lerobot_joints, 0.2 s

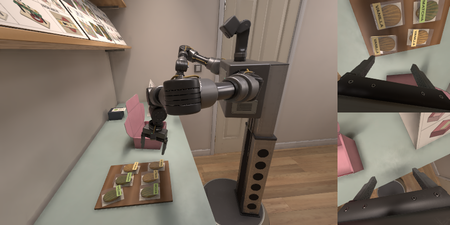R joints 115 29 -113 132 -71 -6 10, 462 -199 161, 26 0 -97, 0 -100 0, 99. L joints 102 53 -111 119 -69 -9 58, 492 334 95, 20 -5 -98, 97 -11 21, 99. Torso joints 753. Base. Camera 278 968 552, 18 -91 -37, -98 -17 -5
{"right_j1.pos": 114.7, "right_j2.pos": 28.7, "right_j3.pos": -113.3, "right_j4.pos": 131.7, "right_j5.pos": -70.5, "right_j6.pos": -5.9, "right_j7.pos": 10.3, "right_grip.pos": 90, "left_j1.pos": 102.0, "left_j2.pos": 52.7, "left_j3.pos": -111.1, "left_j4.pos": 119.0, "left_j5.pos": -68.8, "left_j6.pos": -8.7, "left_j7.pos": 58.0, "left_grip.pos": 90, "t1.pos": 752.8, "forward.pos": 0.0, "left.pos": 0.0, "turn_left.pos": 0.0}

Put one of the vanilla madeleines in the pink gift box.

{"right_j1.pos": 114.6, "right_j2.pos": 28.8, "right_j3.pos": -113.3, "right_j4.pos": 131.5, "right_j5.pos": -70.4, "right_j6.pos": -5.7, "right_j7.pos": 10.0, "right_grip.pos": 90, "left_j1.pos": 100.0, "left_j2.pos": 56.8, "left_j3.pos": -110.7, "left_j4.pos": 116.5, "left_j5.pos": -68.2, "left_j6.pos": -5.0, "left_j7.pos": 64.2, "left_grip.pos": 90, "t1.pos": 752.9, "forward.pos": 0.0, "left.pos": 0.0, "turn_left.pos": 0.0}
